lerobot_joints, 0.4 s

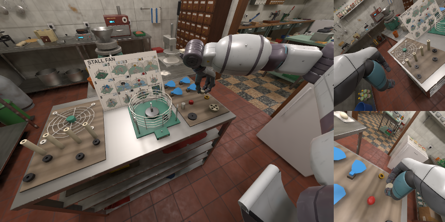R joints 129 77 -99 118 -114 115 -45, 584 -529 114, -1 0 -100, -18 -98 0, 16, tips 22 41 152, 30 77 154, 6 79 155. L joints 90 85 -36 116 93 -74 9, 620 439 283, 1 -1 -100, -93 38 -1, 18, tips 21 -31 153, 23 -84 155, 9 -54 93. Torso joints 363. Base. Head -33 45. Camera 226 -44 495, 60 -39 -70, -54 -84 0
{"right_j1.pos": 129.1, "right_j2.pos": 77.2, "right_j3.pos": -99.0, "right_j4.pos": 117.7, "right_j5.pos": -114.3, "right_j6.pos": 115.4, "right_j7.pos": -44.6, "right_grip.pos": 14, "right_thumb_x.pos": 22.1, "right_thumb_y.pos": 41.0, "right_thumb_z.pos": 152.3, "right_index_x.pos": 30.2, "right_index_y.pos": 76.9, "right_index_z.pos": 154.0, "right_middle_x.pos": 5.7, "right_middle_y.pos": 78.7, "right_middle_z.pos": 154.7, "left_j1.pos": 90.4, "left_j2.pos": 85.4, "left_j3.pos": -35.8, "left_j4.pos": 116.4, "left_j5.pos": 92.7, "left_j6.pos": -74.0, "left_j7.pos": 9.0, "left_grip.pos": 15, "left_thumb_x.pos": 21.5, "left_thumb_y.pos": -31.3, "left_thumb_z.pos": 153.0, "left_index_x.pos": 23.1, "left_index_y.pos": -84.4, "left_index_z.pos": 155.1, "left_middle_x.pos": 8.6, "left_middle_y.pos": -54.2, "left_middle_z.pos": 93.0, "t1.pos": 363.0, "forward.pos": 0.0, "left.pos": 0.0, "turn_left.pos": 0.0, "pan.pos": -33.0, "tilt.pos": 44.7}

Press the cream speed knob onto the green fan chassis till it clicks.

{"right_j1.pos": 145.6, "right_j2.pos": 74.0, "right_j3.pos": -116.5, "right_j4.pos": 116.2, "right_j5.pos": -105.5, "right_j6.pos": 115.8, "right_j7.pos": -34.0, "right_grip.pos": 1, "right_thumb_x.pos": 22.1, "right_thumb_y.pos": 49.2, "right_thumb_z.pos": 150.0, "right_index_x.pos": 29.9, "right_index_y.pos": 72.4, "right_index_z.pos": 152.7, "right_middle_x.pos": 6.2, "right_middle_y.pos": 73.9, "right_middle_z.pos": 153.2, "left_j1.pos": 90.1, "left_j2.pos": 85.4, "left_j3.pos": -35.3, "left_j4.pos": 116.3, "left_j5.pos": 92.7, "left_j6.pos": -74.1, "left_j7.pos": 8.9, "left_grip.pos": 15, "left_thumb_x.pos": 21.6, "left_thumb_y.pos": -30.9, "left_thumb_z.pos": 153.1, "left_index_x.pos": 23.0, "left_index_y.pos": -84.7, "left_index_z.pos": 155.2, "left_middle_x.pos": 8.6, "left_middle_y.pos": -54.2, "left_middle_z.pos": 93.1, "t1.pos": 362.4, "forward.pos": 0.0, "left.pos": -0.1, "turn_left.pos": 0.0, "pan.pos": -33.0, "tilt.pos": 44.7}
